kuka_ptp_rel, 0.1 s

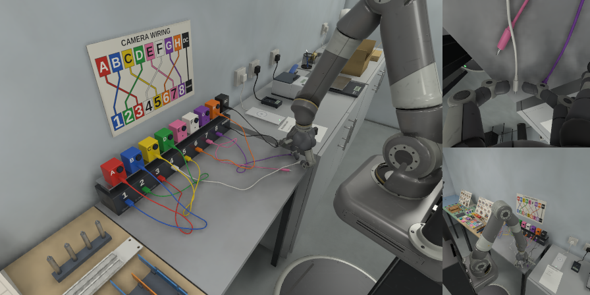R joints 10 24 3 138 -33 25 33, 402 -80 862, -3 -14 -99, 94 -35 2, 21, tips 0 -24 158, 30 125 157, 0 21 160, -30 123 159. Torso joints 773. Base. Camera 1 725 1558, 59 -54 -60, -67 -75 1

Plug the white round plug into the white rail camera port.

PTP_REL {A1 -0.30, A2 0.37, A3 -0.23, A4 -0.03, A5 -0.14, A6 -0.37, A7 0.45}
